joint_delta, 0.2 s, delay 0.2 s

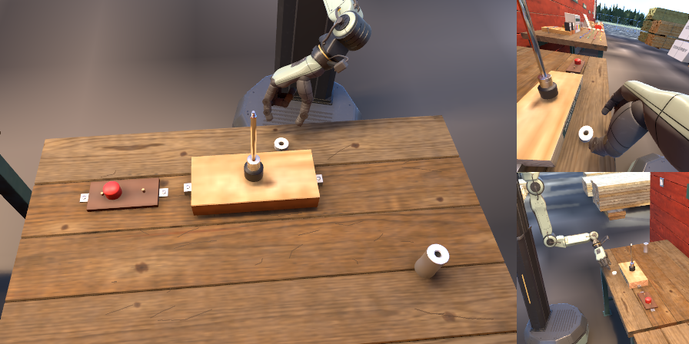R joints -17 -2 92 -44 -83 121, 542 -22 78, 44 -2 -90, -4 -100 1, 37, tips 20 18 149, 20 95 150, 8 52 90, -14 48 80. Torso joints 745. Base. Camera 1264 31 905, -55 -9 -83, -17 98 1

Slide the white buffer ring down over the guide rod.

R510547371490565552499t500501500i500499500m500500500r500500501 B500500500
